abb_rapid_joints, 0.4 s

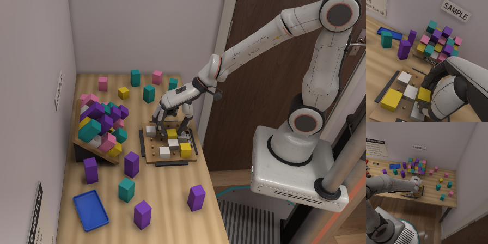R joints 10 1 140 68 30 -99, 507 45 61, -2 17 -98, 95 30 4, 37, tips 21 37 175, 34 95 178, 9 97 178, -14 57 88, -31 56 80. Torso joints 457. Base. Camera 381 932 892, 8 -75 -66, -97 -20 12
MoveAbsJ [10.4,0.6,139.7,68.0,29.5,-99.1], vmax, fine, tool0;
g_MoveTo 37.3;
Set_thumb [21.0,37.3,175.5];
Set_index [33.6,94.8,178.4];
Set_middle [9.1,97.1,177.9];
Set_ring [-14.0,57.3,87.8];
Set_little [-30.8,55.7,79.9];
Set_torso [456.9];
Set_base [0.0,0.0,0.0];

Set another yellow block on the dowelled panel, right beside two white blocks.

MoveAbsJ [10.5,0.0,139.8,67.4,29.9,-98.5], vmax, fine, tool0;
g_MoveTo 46.0;
Set_thumb [21.5,31.4,176.5];
Set_index [33.6,98.3,178.4];
Set_middle [9.1,98.9,177.9];
Set_ring [-14.1,57.2,89.2];
Set_little [-30.1,55.7,81.0];
Set_base [-0.1,-0.1,0.0];
